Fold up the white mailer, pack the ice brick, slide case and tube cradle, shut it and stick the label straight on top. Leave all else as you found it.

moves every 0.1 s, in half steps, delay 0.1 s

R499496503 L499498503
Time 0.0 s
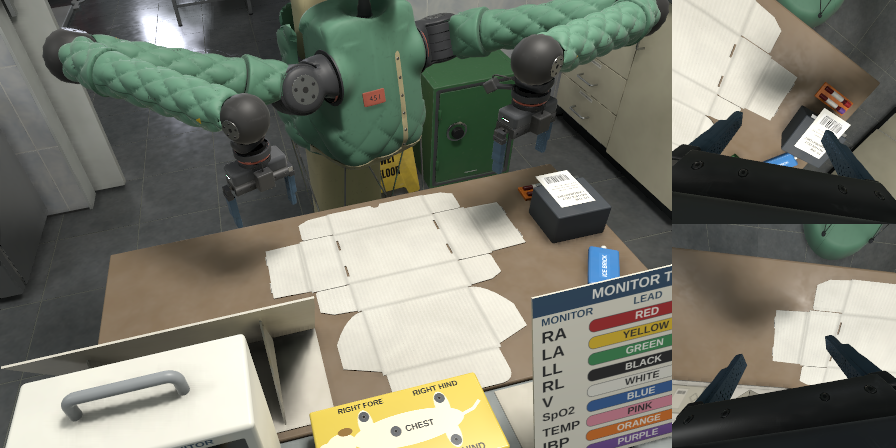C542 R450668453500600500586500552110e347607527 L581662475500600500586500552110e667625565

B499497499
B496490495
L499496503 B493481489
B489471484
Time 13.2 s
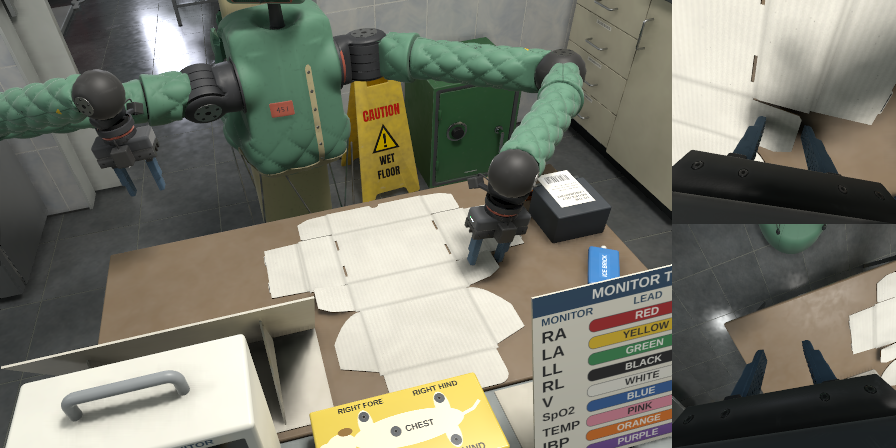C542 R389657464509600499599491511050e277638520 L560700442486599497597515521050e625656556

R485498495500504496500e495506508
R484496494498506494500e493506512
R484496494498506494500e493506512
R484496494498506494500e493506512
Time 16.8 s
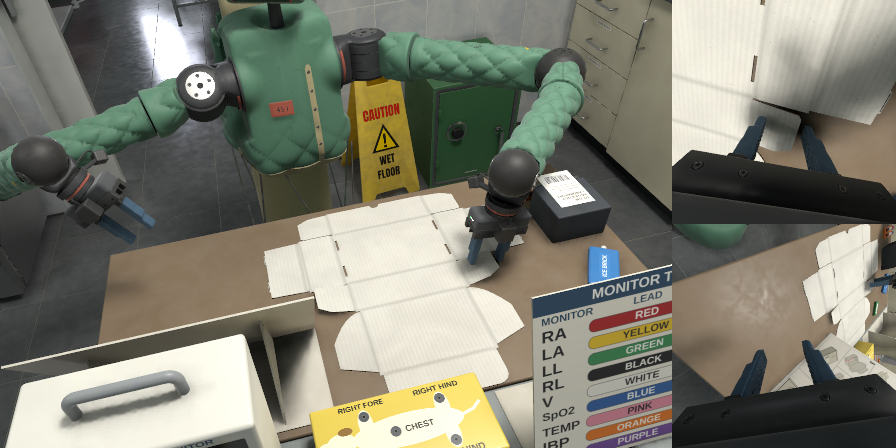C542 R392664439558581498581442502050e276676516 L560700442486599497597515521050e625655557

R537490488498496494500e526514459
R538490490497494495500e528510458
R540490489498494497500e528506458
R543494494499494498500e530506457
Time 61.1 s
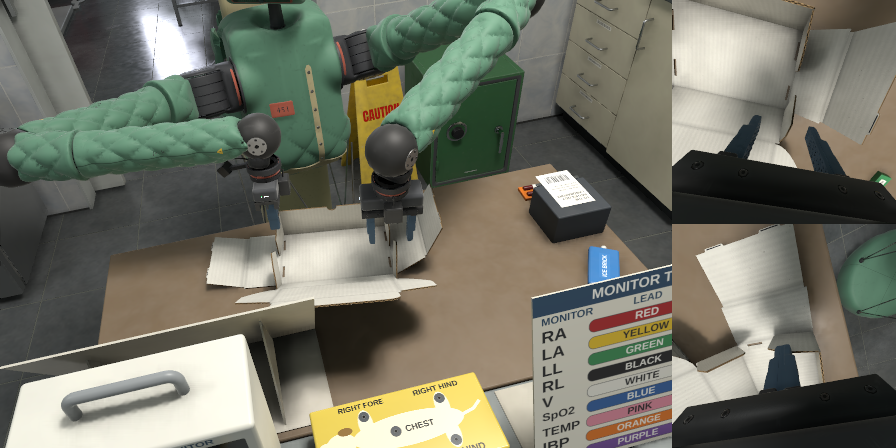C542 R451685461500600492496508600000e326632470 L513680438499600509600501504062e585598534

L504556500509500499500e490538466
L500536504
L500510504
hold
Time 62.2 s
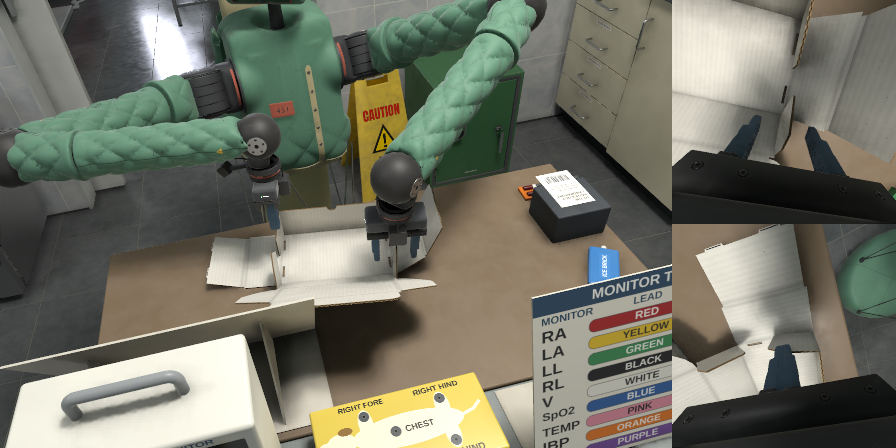C542 R451685461500600492496508600000e326632470 L514688437499599513600500504062e585602531

hold
L498496504504498500460
L495494503510496501460
L494496502507498500460
L498496501503500501460
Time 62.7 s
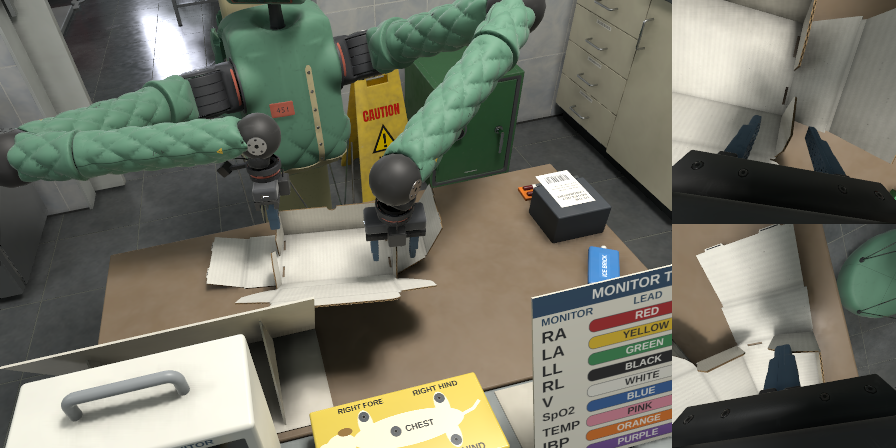C542 R451685461500600492496508600000e326632470 L513688437499598517600500506045e583603530

L502496503500500500466
hold
hold
L500498504496500500500
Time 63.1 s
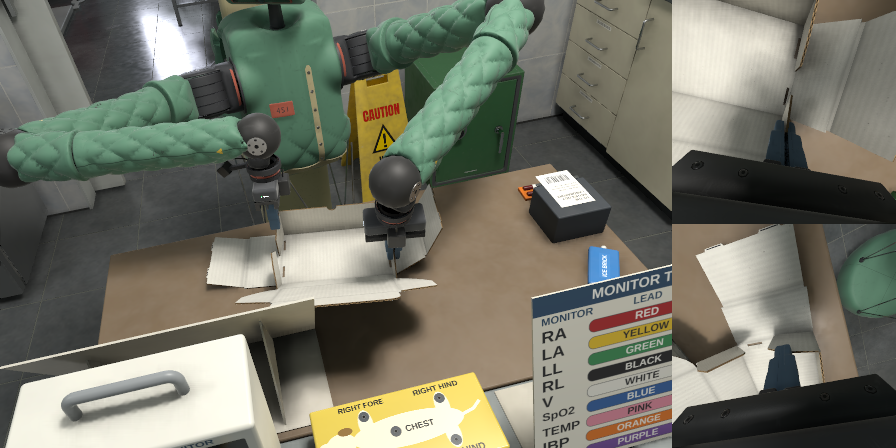C542 R451685461500600492496508600000e326632470 L513688437499598518600500505002e583603530

L500498512481500500500
L501500521466500498500e528480537
L501504528451498498500e535468554
L502508532444498498500e537466562
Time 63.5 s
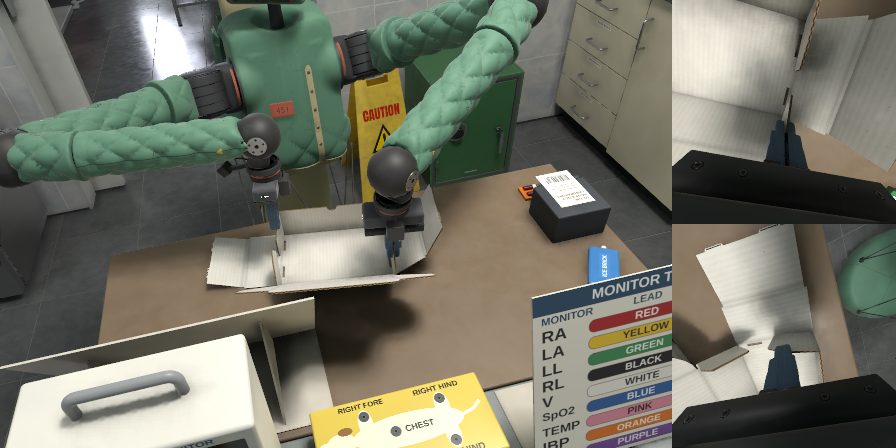C542 R451685461500600492496508600000e326632470 L513688439500600504600500505002e587600535

L501514535437500498500e534466564
L500518533438500497500e528478551
L499522532446500497500e539514532
L498520527454502499500e543540515
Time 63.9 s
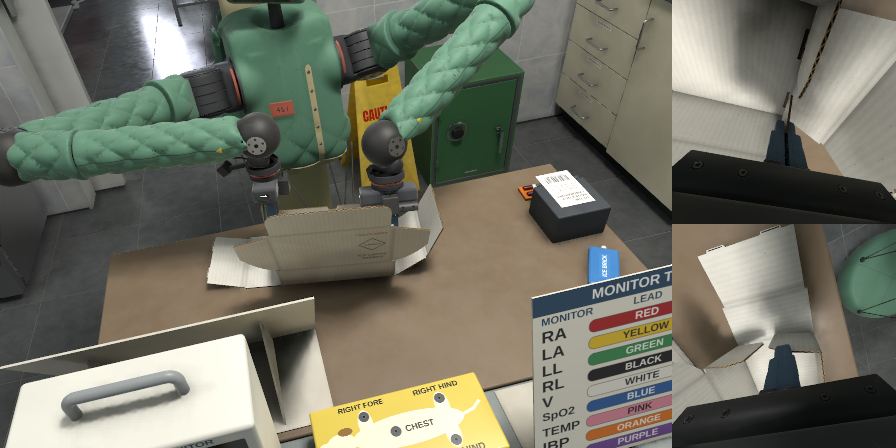C542 R451685461500600491496509600000e326632470 L513690445503592460600500506002e594591550

L500518522474502500500
L499514517
L499510513
hold
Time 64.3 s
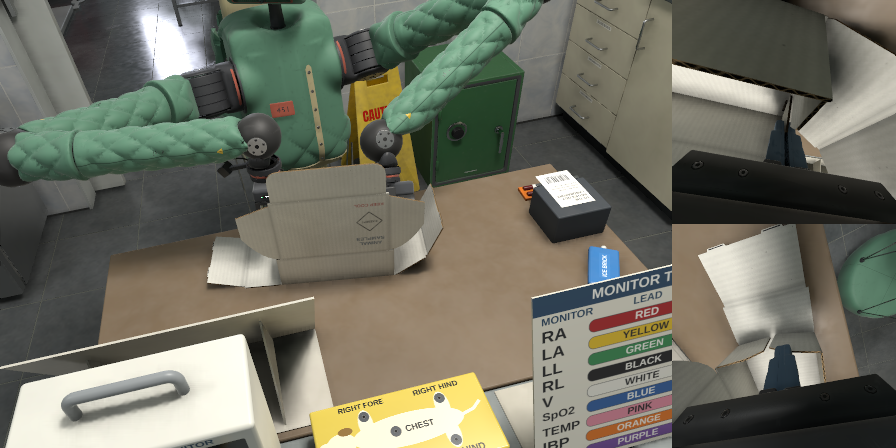C542 R452685461500600492496508600000e326632470 L513693449503580440600500506002e600595554

hold
hold
R503502493500498500534 L500504504
R505498485 L500502504
R504498488 L499500503
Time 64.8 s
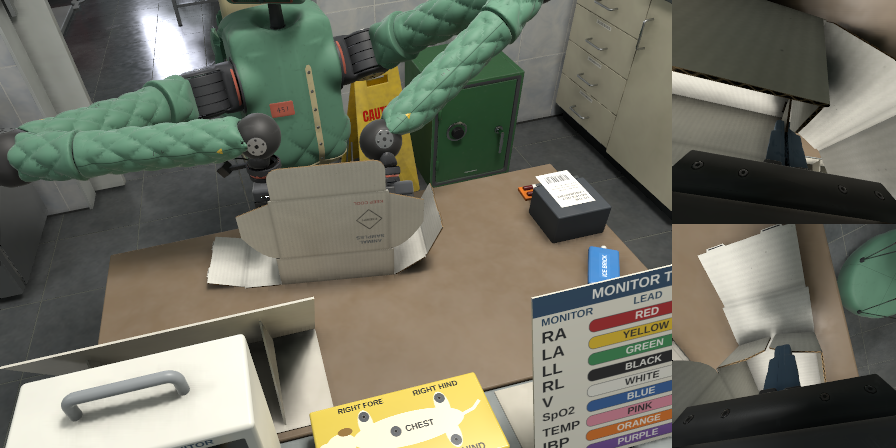C542 R451685461500600492495508600000e326632470 L513693450503580440600500506002e600595554

R504498502 L501498502
R502498511 L503496501
R502498511 L504496500
R501500509
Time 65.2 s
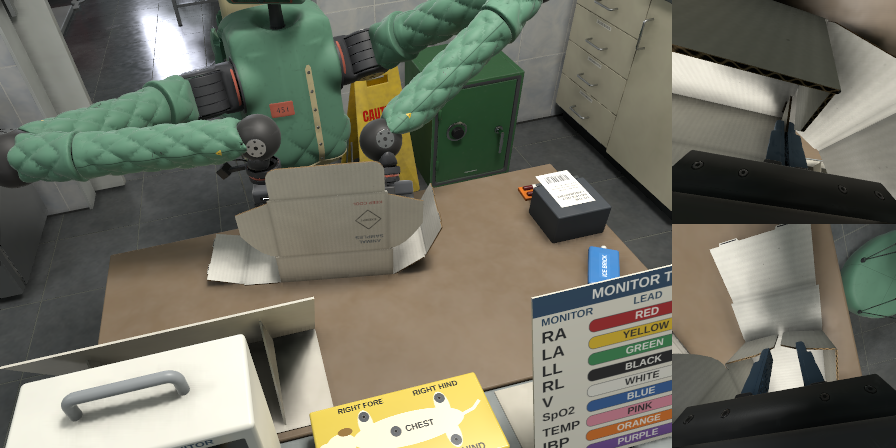C542 R452684459500600492495508600034e326632470 L512693450503581442600500505002e600595554

L503496501
hold
hold
R503500493496500500535
R504498483
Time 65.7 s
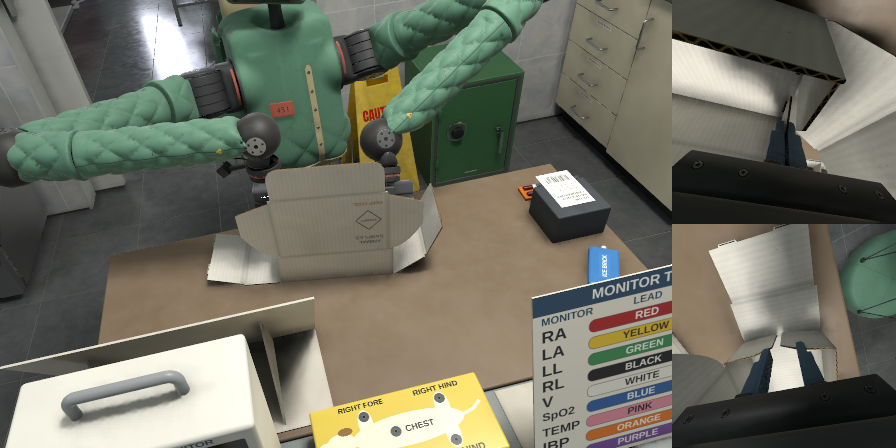C542 R452684460500600492495508600034e326632470 L512692450503582442600500505002e600595554

R504498483496500500500
R503496491
R503504501503500501500 L501498502497500499500
R506508506509500499500 L501500502
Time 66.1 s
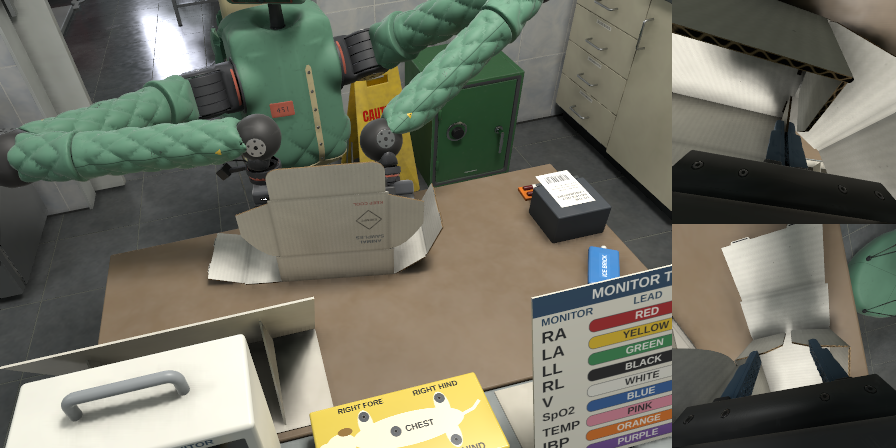C542 R452683456500600490495510599069e327632469 L512692450503582442600500505002e600595554

R511510510512500500500 L502502503
R515514512510502501500 L502502506
R516516514508502502500 L503502508
R512514511 L501502509
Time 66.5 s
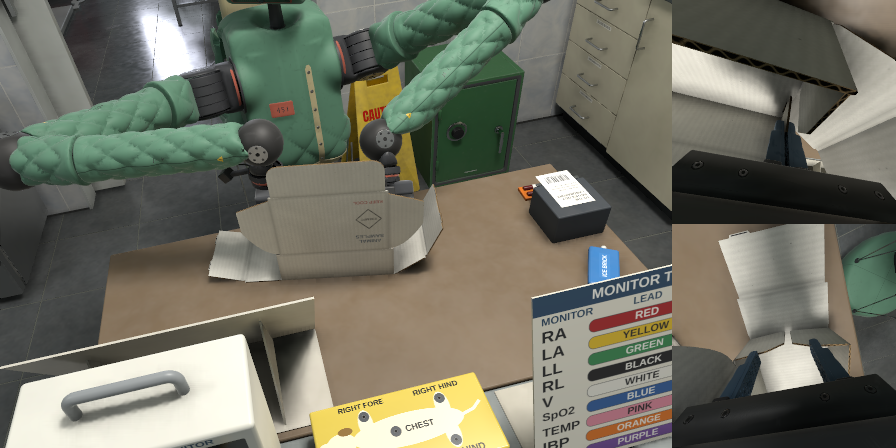C542 R454685457500600498495502600068e329633468 L512693450503581441600500505002e601595554

R508514509
Re508504495
R503512508502498499500
hold
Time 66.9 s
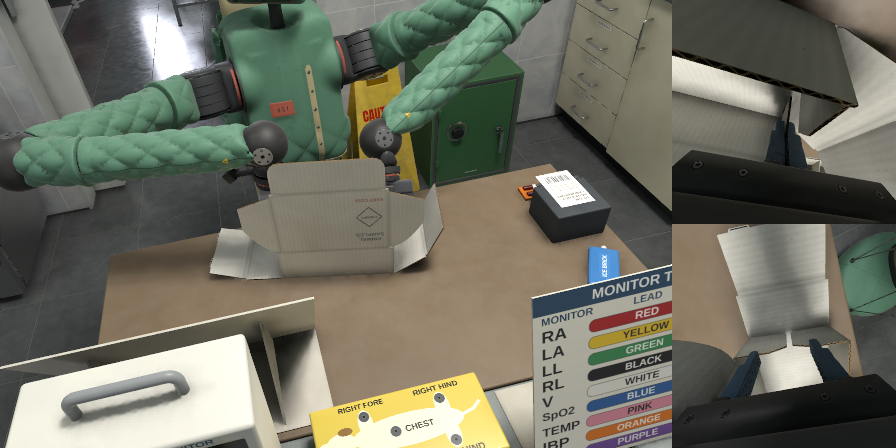C542 R455685457500600499496501600068e330633467 L512693450504580440600500506002e601595554

hold
R504516507 L502498506503500501540
R505518508 L499490510503500501540
R507520507 L499458524503502501540e500480519
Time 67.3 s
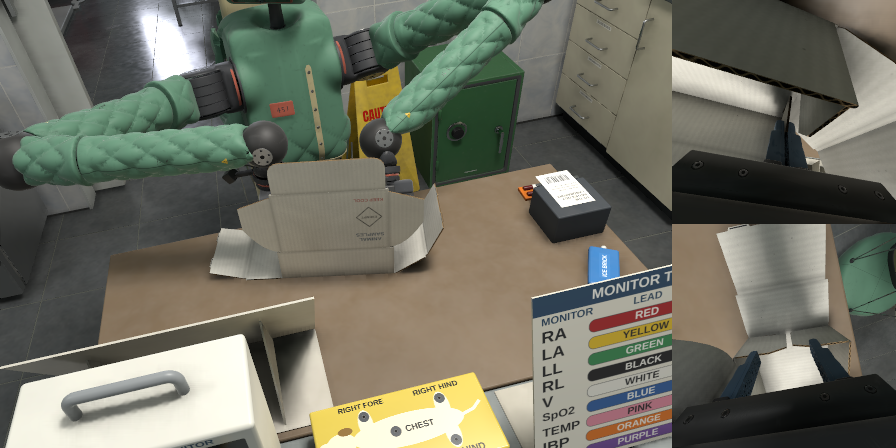C542 R455685457500600500495500600068e330633467 L513693451504580440600500506004e601595555

R504522507 L501422535506502501540e501462542
R504522507 L511404540514502500526
L526404540527504502500e517482553
L549410535545506504500e543530534
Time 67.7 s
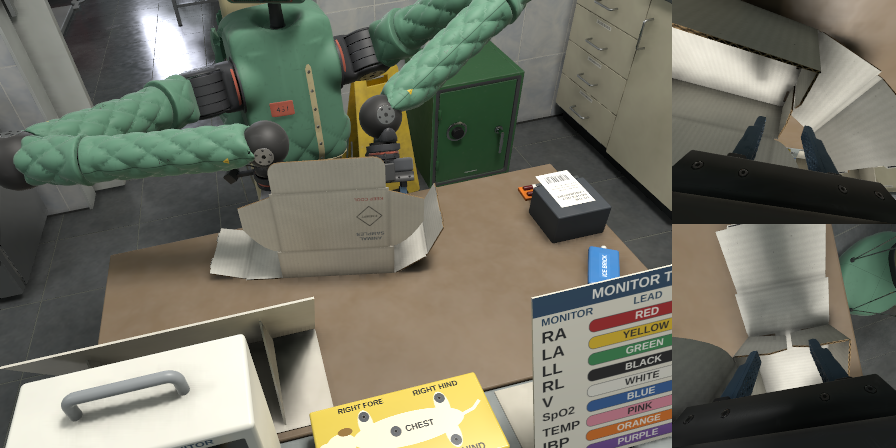C542 R456685457500600499495501600067e331633467 L513680457503583444600500505061e602588563

L573416529559508510500e551552520
L594452513555510522500e556570514
L607484496541510531500e559582514
L615506486533508536500e560594512
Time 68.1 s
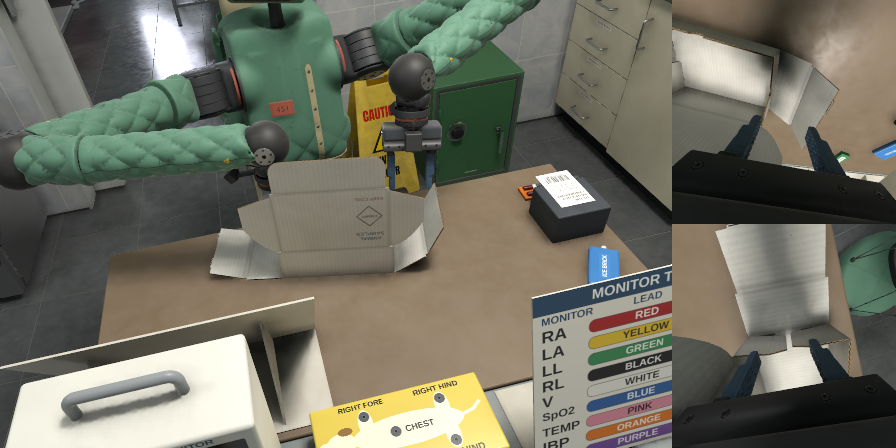C542 R456685457500600499495501600067e331633467 L526664462493597475600507500062e612596571

L610514482528506539500e551590505
L595530485521504541500e544590502
L573550489515504542500e540594500
L544572495509502544500e538602500
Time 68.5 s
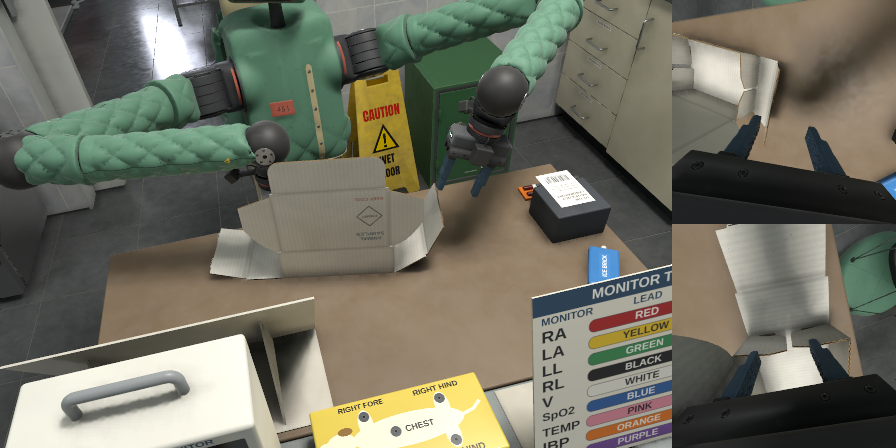C542 R456685457500600499495501600068e331633467 L549668459465594496594535499062e623614575

L521578499504500540500e532594501
L506552501500500526500e518560498
hold
hold
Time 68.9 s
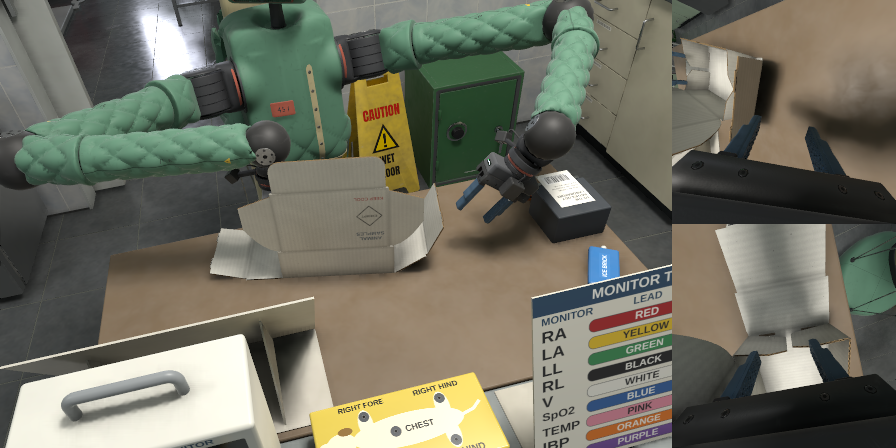C542 R457685457500600499495501600068e331633467 L556682458441581500581559500062e630631577

L497498502
hold
hold
L497498499
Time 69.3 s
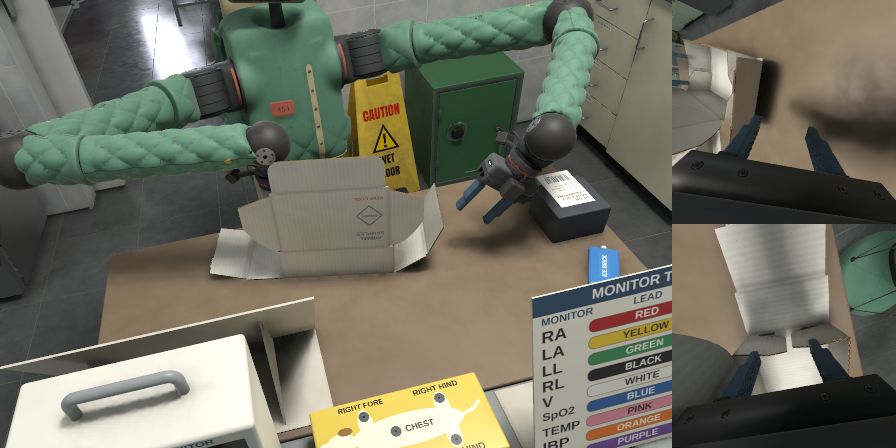C542 R457685457500600499495501600067e331633467 L555682458441581500581559500062e630631577

L496498500
L496498500
hold
hold
L470506491500502500500
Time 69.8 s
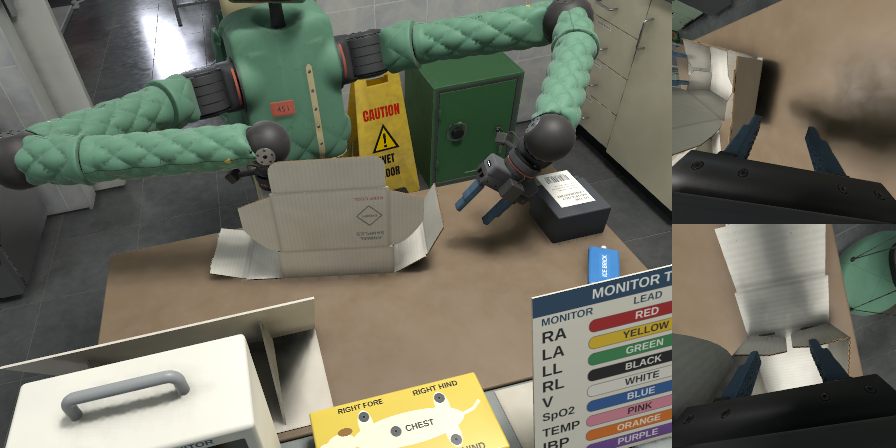C542 R457685457500600499495501600067e331633467 L555682458441581500581559500062e630631577

L444514483500504500500
L430510488e478498450
L433498495e481492462
L433490503500500504500e483496466
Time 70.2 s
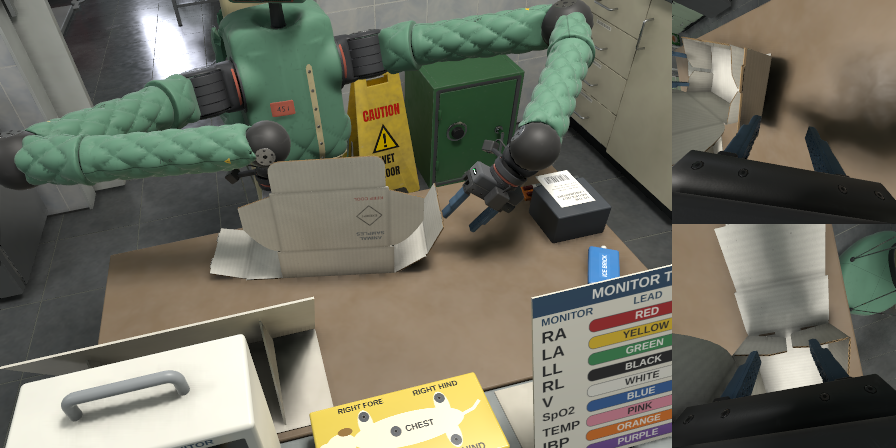C542 R457685457500600499495501600067e331633467 L545684455441581501581559499062e627630570

L431490504501500509500e485500469
L430494502500500512500
L433498503499500513500
L454500503
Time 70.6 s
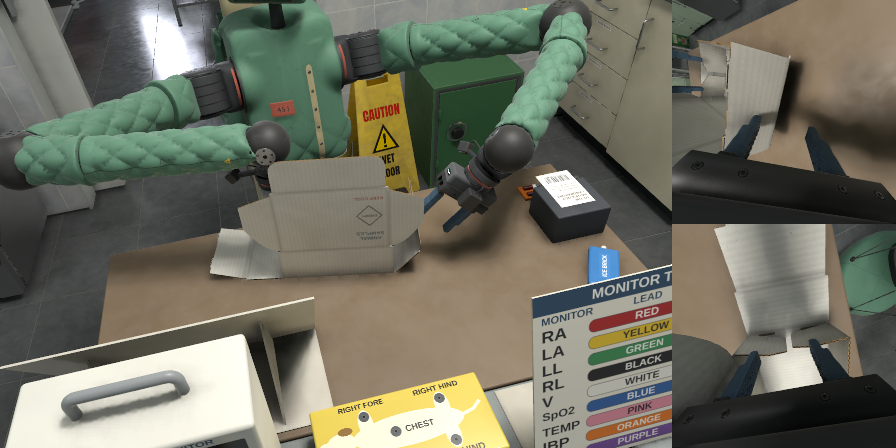C542 R457685457500600499495501600067e331633467 L530683456436577501577564499062e625631565

hold
hold
hold
L481502503501500502500
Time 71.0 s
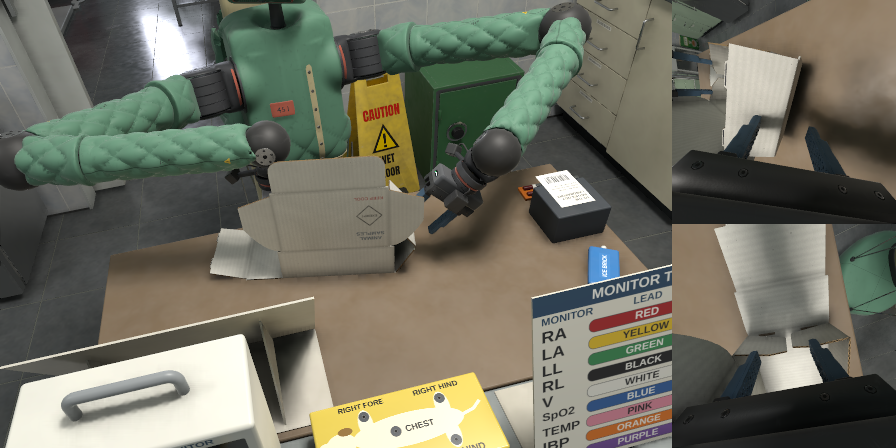C542 R457685457500600499495501600067e331633467 L527683456434575501575566499062e625631565

L463506502500500504500
L456508502500500500500e483498470
L458508501498500494500
L461502502499500479500
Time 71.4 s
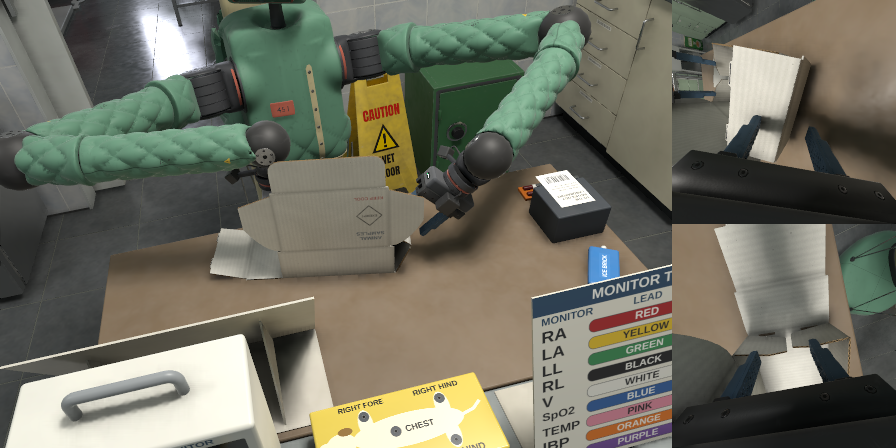C542 R457685457500600499495501600067e331633467 L521684456433574501574567499062e624631563

L463498502499500465500
L462494503500502460500e438416452
L466498503500500462500e439424456
L479498501500500474500
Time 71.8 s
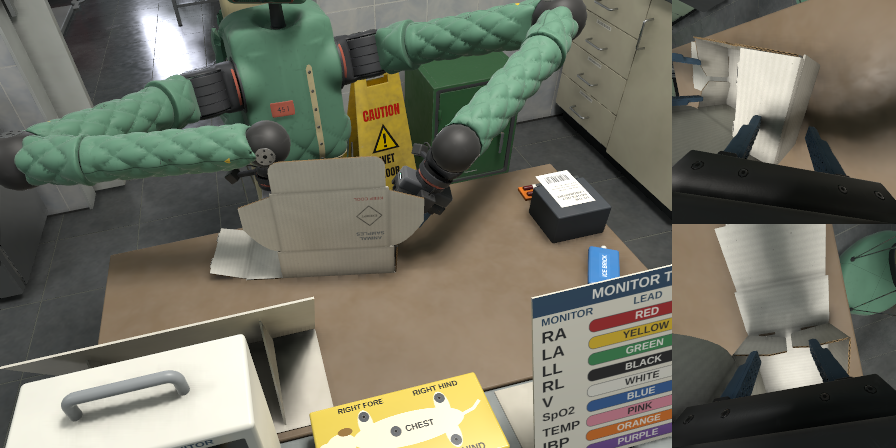C542 R457685457500600499495501600068e331633467 L513685456452588501588548499062e613614555

hold
hold
hold
hold
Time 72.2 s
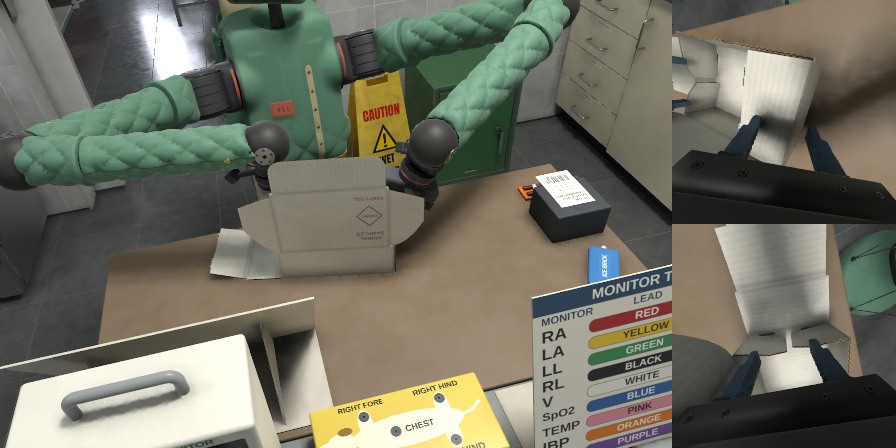C542 R457685457500600499495501600068e331633467 L511684456459591501591541499062e611612553

L489506502498500482500
L482510502499500465500
L478514502499500458500
L487518501500500462500e431444459
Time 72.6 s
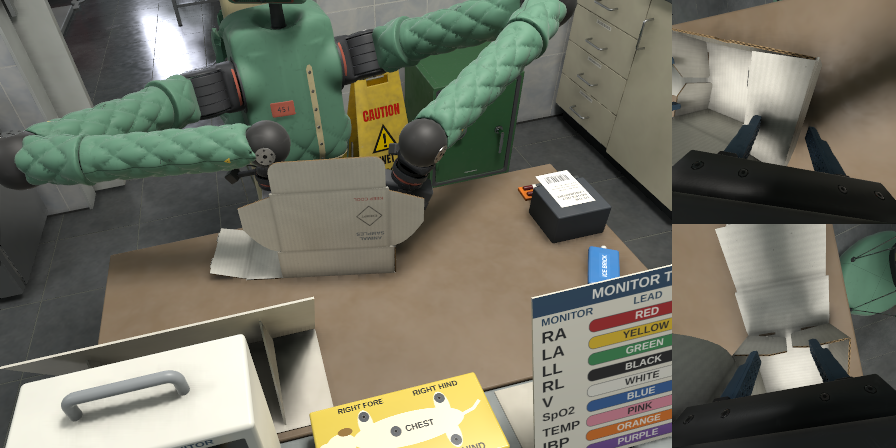C542 R457685457500600499495501600068e331633467 L509686456470595501595530498062e605606550

L494514502498500475500
hold
L504500502
hold
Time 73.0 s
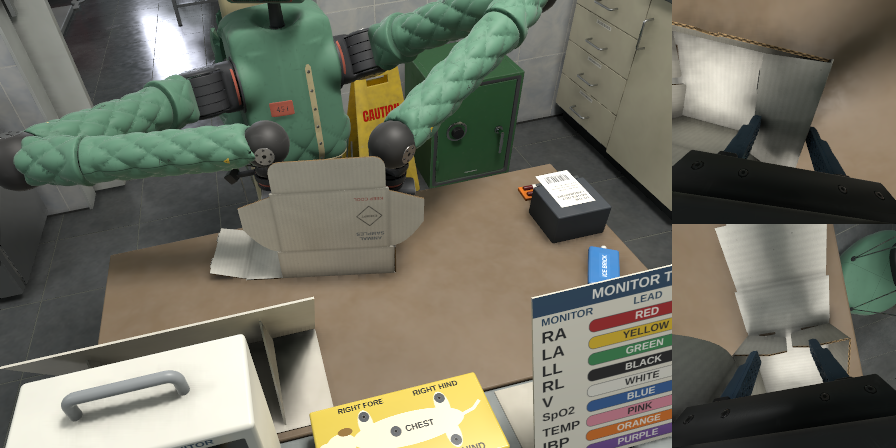C542 R456685457501600499495501600068e331633467 L508689456487599500599513499062e596598546

hold
L510518501481498486478
L517536501461498475500
L515538502451498479500e487462520
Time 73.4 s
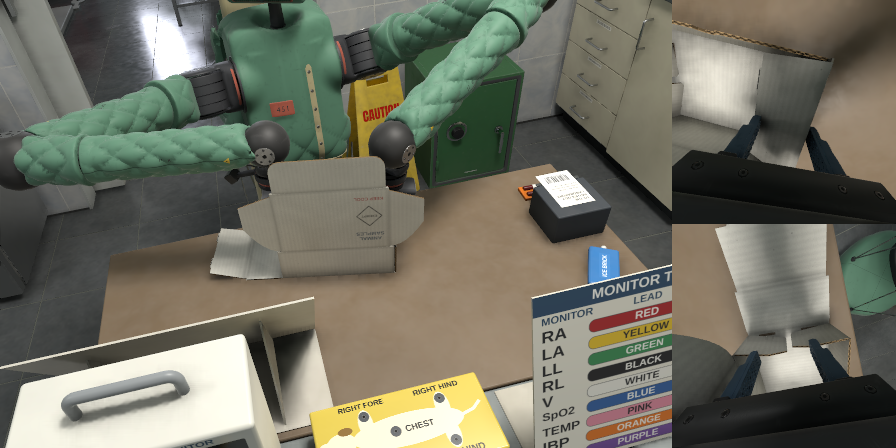C542 R456685457500600499495501600067e331633467 L509691456494599491600506499062e595594548

L511530502452498492500e514496522
L511522502452500500500e539530520
L511514502458500501500
L507506503472500501500
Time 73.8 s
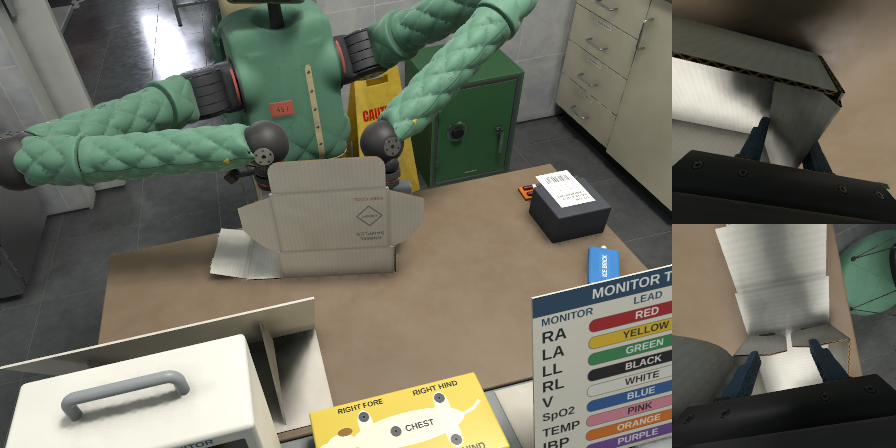C542 R456685457501600499495501600068e331633467 L511697456499591458600500499041e600594553

L502504503
hold
hold
R490494511501502502460 L508500502502500499466
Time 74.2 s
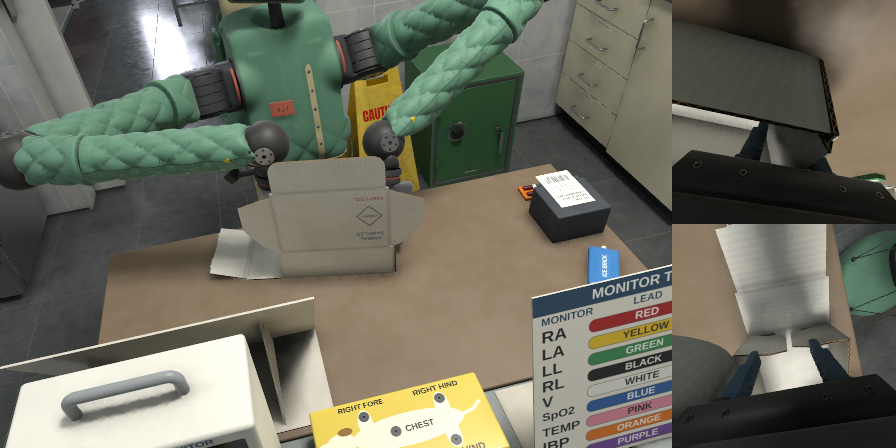C542 R456685457500600499495501600068e331633467 L511698456499587451600501498041e601595554

R476468515501508502460 L513500501
R448462519500536500460 L511498502
R419470521500566500469e427500545
R400492521502586499500e411510557
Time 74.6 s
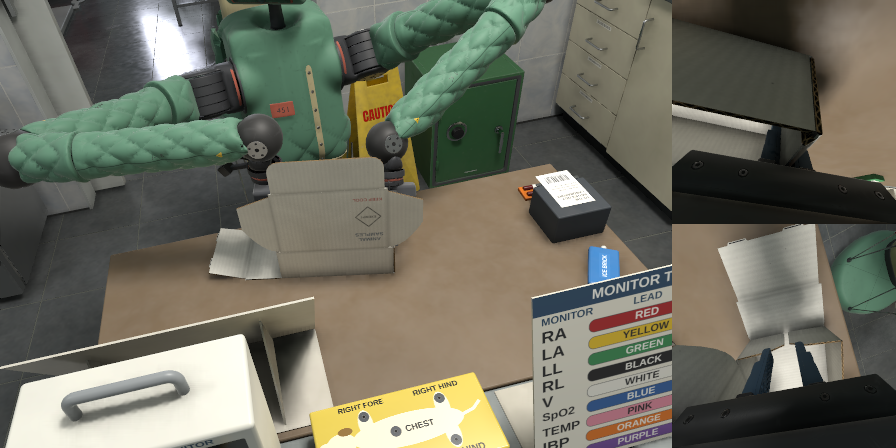C542 R451681459500600499505501600024e326632470 L513698455499588452600501498009e602595555

R399504517504590495500e411522562 L499498503
R410520508508590490500e408538564 L501508502
R420530497511590484500e408552568 L503516501500500500497
R428538491513588480500e412558573 L504514502
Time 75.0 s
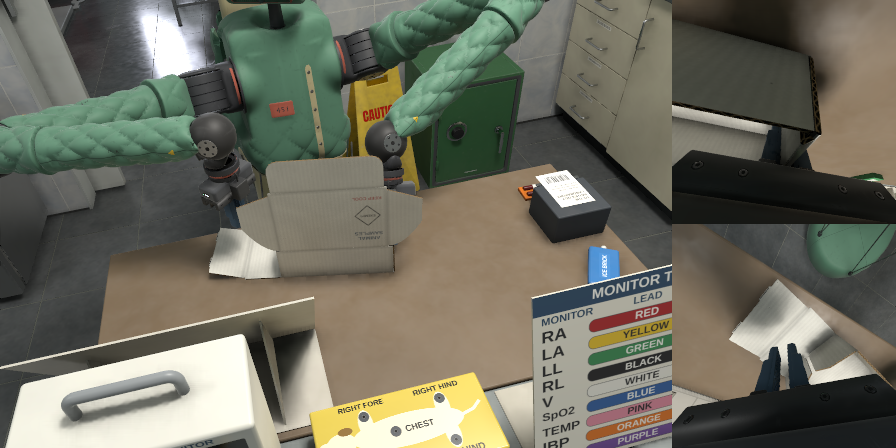C542 R430682462504600501564496577012e305636484 L513698456499588452600500498009e602595555

R429542486513590475500 L504514502500500500497
R432542482513590475500 L504514502500500500497
R435538484513582475500 L501514502500500500497
R460524490508552483500 L501514502500500500497
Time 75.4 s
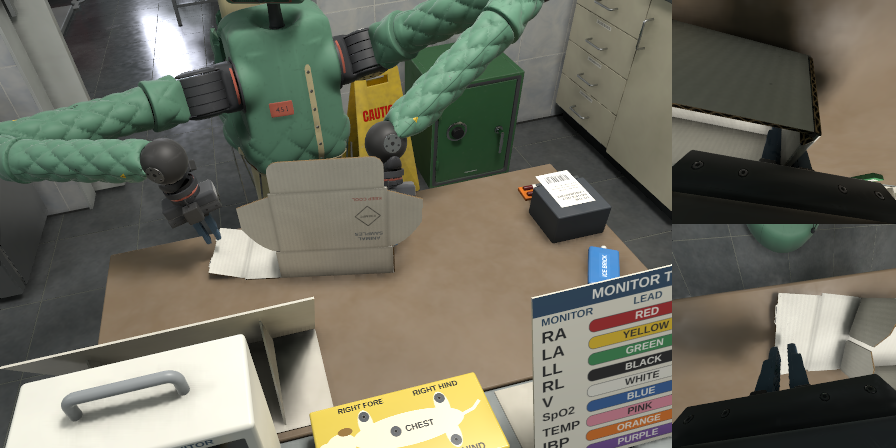C542 R413692458525597502596475514012e282652507 L513698456499588452600500498008e602596555

R486506497501520494500 L501514502500500500497
R503498501 L504514502
hold
R501500502
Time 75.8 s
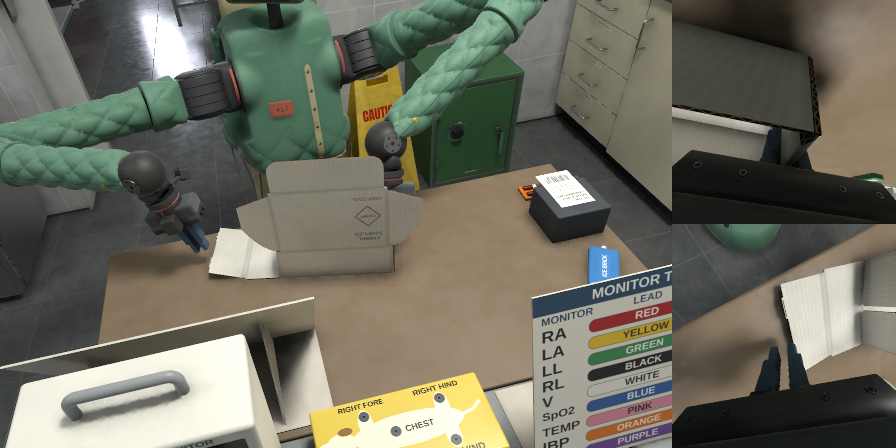C542 R410694458530596499595470498012e280654510 L513698456499588452600500498008e602596555

R501514502
R504528502
R505536504501498502500
R506534506
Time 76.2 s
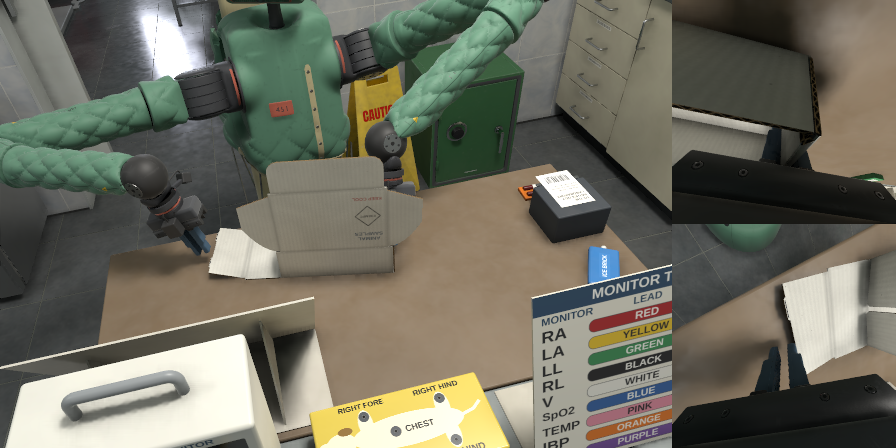C542 R410697458530596499596470498012e280655510 L513698456499588452600500498008e602596555

R512518504501500497500
R517498504500500488500
R525484503499500469500
R532472501500500455500
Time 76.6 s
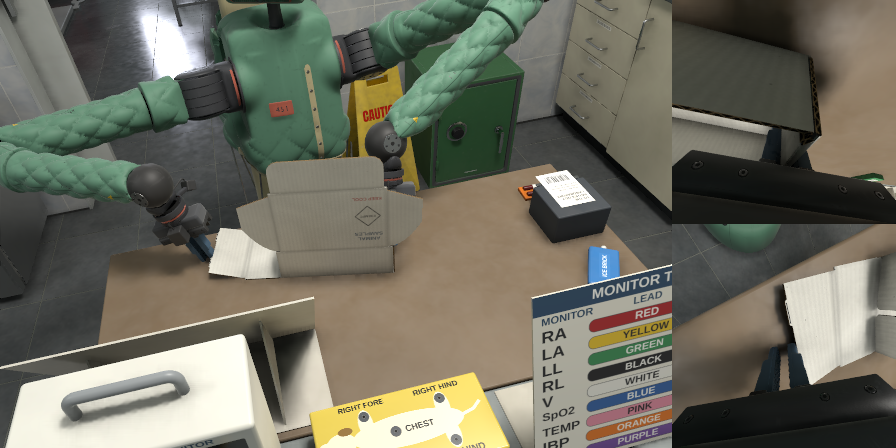C542 R412702458532595500595468499011e280656509 L513698456499588452600500498008e602596555

R537468502498500461500
R543468501498500475500
R546474501499500491500e518482472
R543484501499500503500e528472458
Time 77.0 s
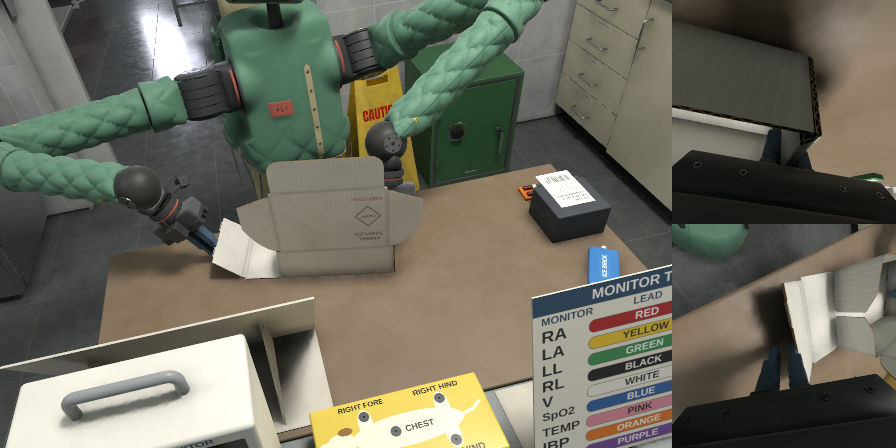C542 R419696458554584500584446499011e277659514 L513698456499588452600500498008e602596555

R537500502500500514500e535474447
R529520501500500522500e543476441
R525530503501500523500e542480443
R523540502501500521500e539488449
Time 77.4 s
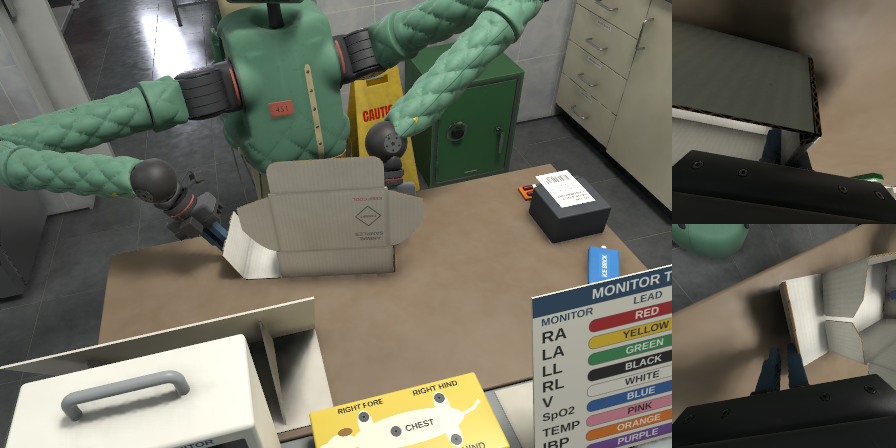C542 R425695458548588499588452499011e283653505 L513698456499588452600500498008e602596555

R517514501501500513500e531486463
R508478502
R514456503498500494500
R523450502499500487500
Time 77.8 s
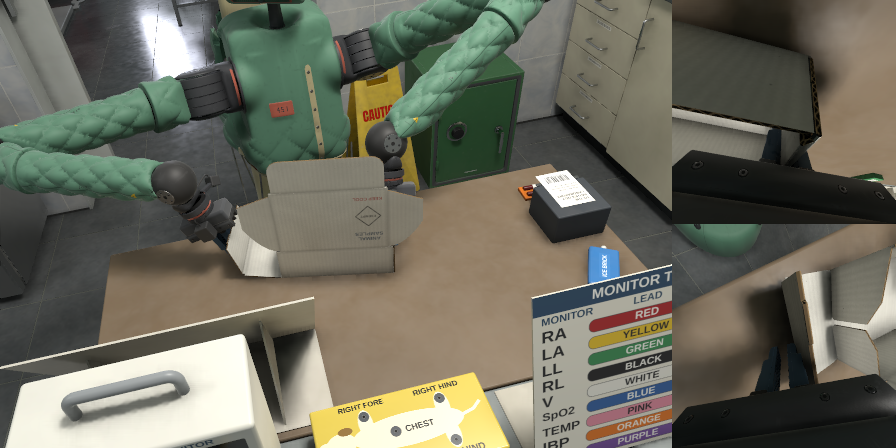C542 R429698458539592500592461498011e289650498 L513698456499588452600500498008e602596555

R534450502498500482500
R546452501499500479500 L501514502500500500500
R553460502499500477500
R553470502499500477500
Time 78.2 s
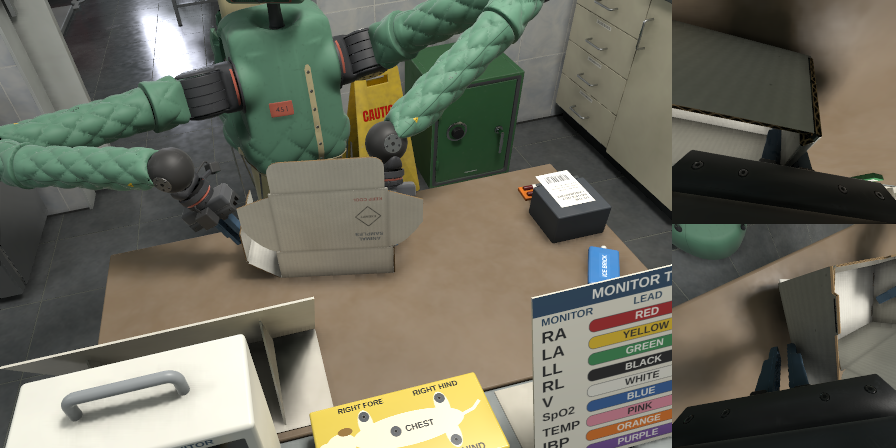C542 R436687458551586499586449499011e290649497 L513698456499587452600500498008e602596555

R536482501499500484500
R515494502
hold
hold
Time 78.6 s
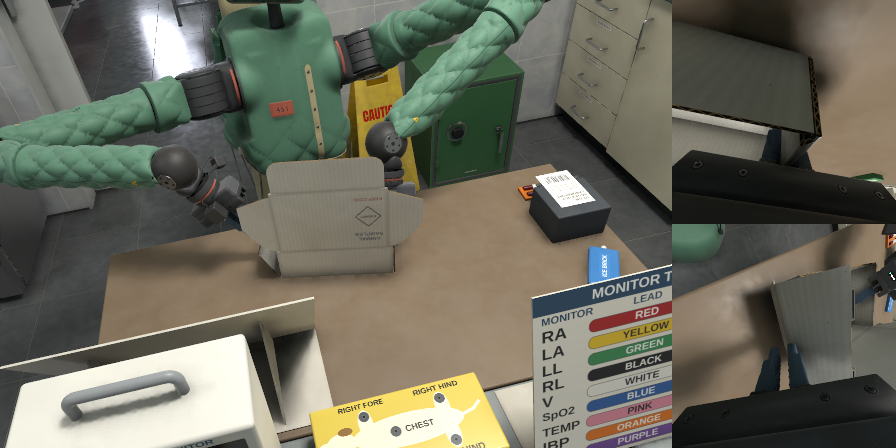C542 R442684457558581499581442499012e291649496 L513698456499588452600500498008e602596555

R492498503500500496540
R485494503500500493540
R488490503501500490540
R499484503499500491538
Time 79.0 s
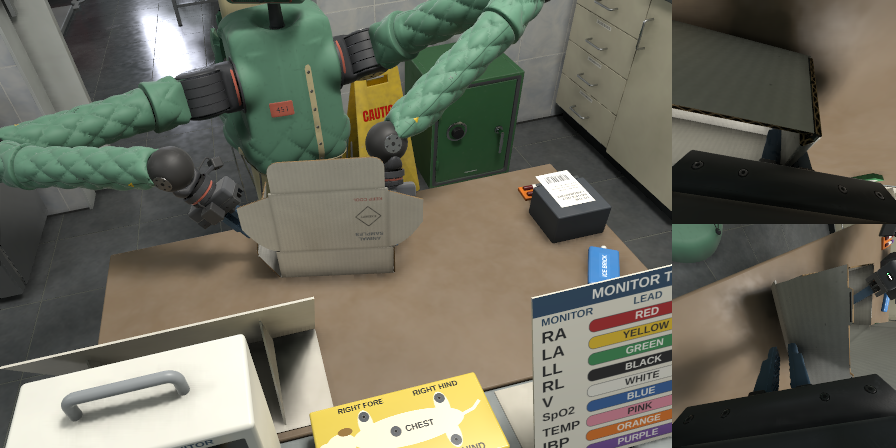C542 R440684457561579499579439499024e288651499 L513698456499588452600500498008e602596555

R508490502500500493500
R514494500500500496500
R513498501500500496500
Re505492497
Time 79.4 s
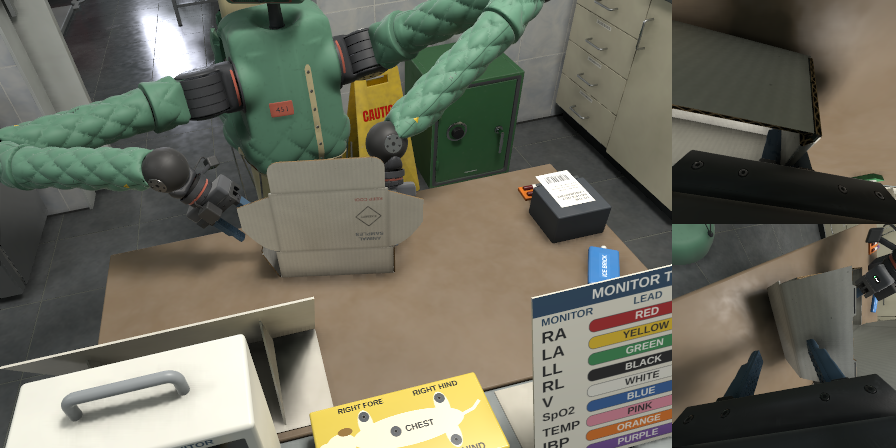C542 R442682457565576499576435499062e288651499 L513698456499588452600500498008e602596555

R499498503500500500500
hold
hold
hold
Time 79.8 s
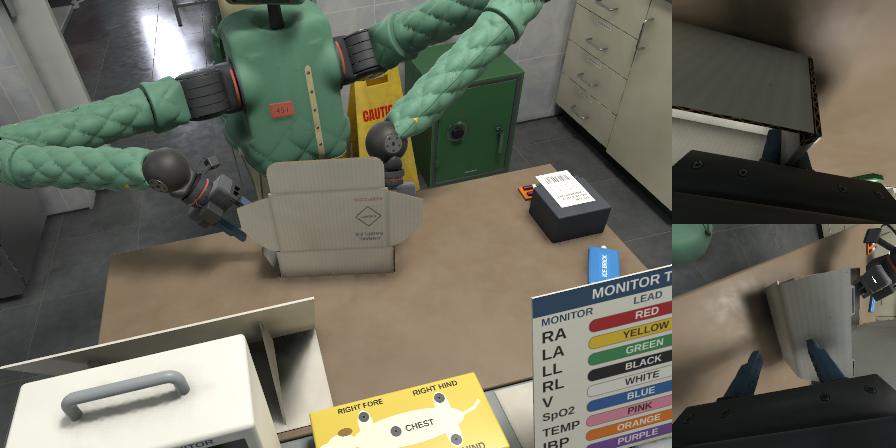C542 R441683458565576499576435499062e287650500 L513698456499588452600500498008e602596555

hold
R504498502
R506498501
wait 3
R520494501499500503500
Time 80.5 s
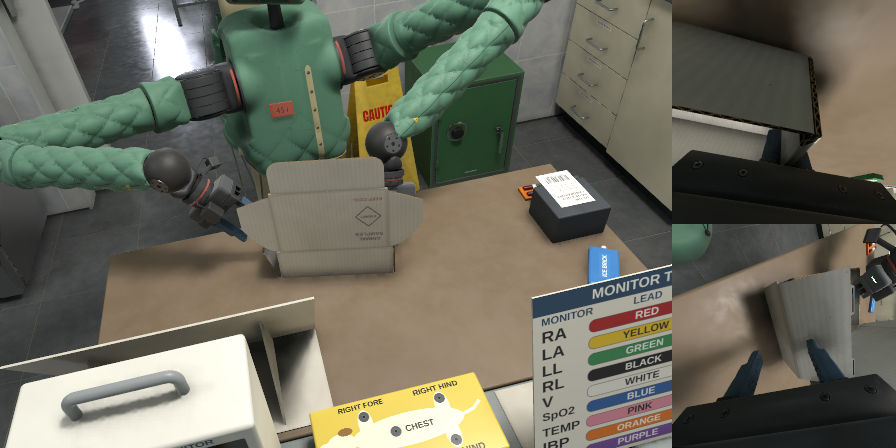C542 R442683457566576499576434499062e288650499 L513698456499588452600500498008e602596555

R537492502500500504500
R549496502501500509500
R546502501499500513500
R542506502499500520500
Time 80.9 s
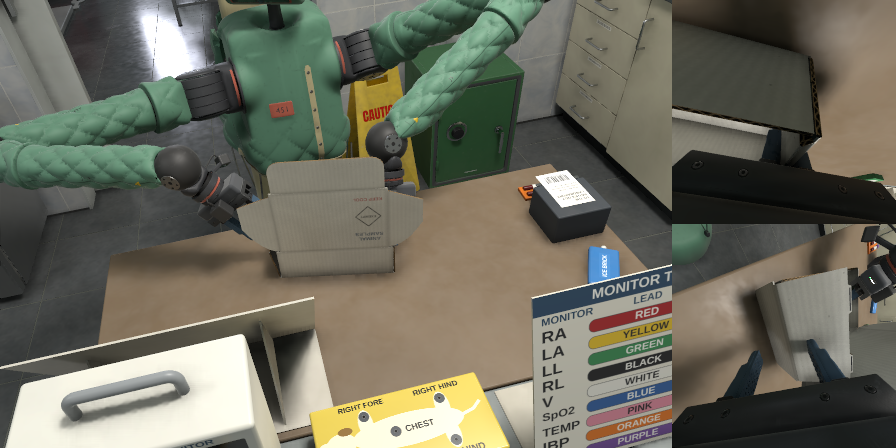C542 R449682457562578499578438498062e296646491 L513698456499588452600500498008e602596555

R535508503500500526500
R530510502501500531500
R523512502500500533500
R520512501500500538500
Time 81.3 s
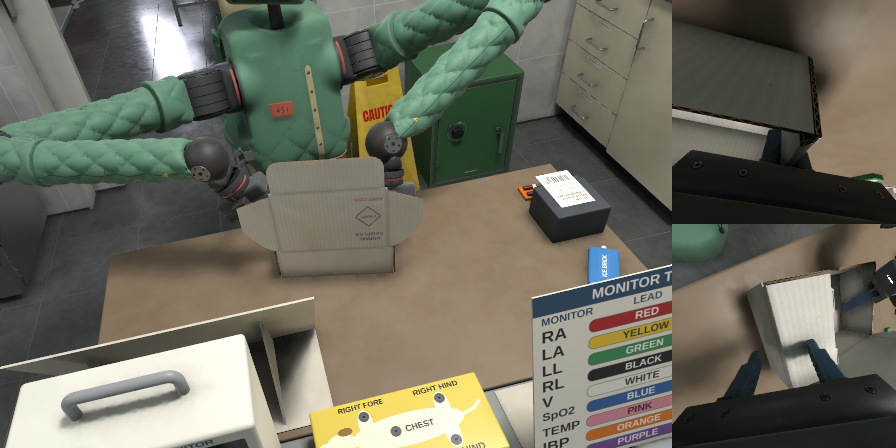C542 R456684457546589499589454499062e309638481 L513698456499588452600500498008e602596555

R522514500501500542500e593444445
R518516503501500542500
R511518502500500538500
R502514503499500524500
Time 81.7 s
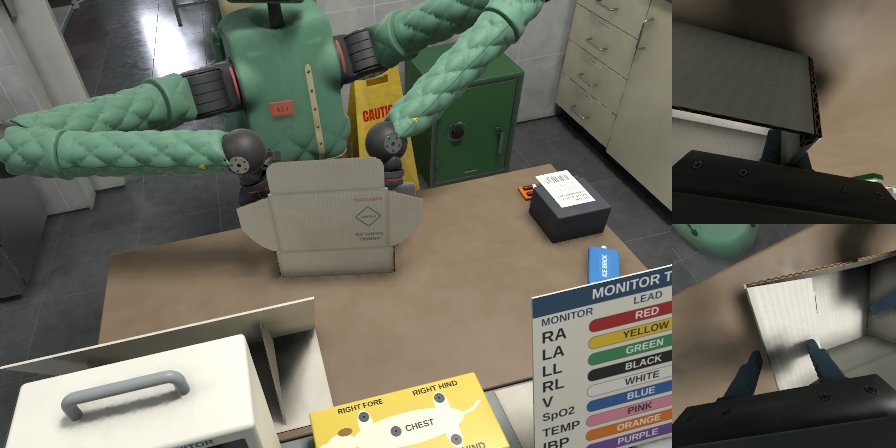C542 R460687457519598500598481498062e326627472 L513698456499588452600500498008e601595555

R501504502499500510500
hold
hold
R489518502481500515478
